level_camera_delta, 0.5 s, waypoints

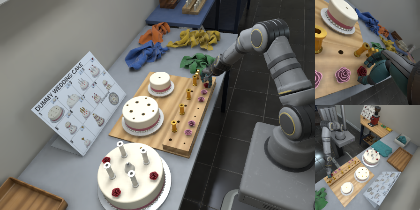R 158 828 952, -1 100 0, -37 0 93, 38, tips 13 14 104, 20 65 105, 5 65 105. Base. Camera 902, -8 71 70, 99 11 0

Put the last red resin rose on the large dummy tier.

R500510500500501500498i500498500m500498500 B500500500
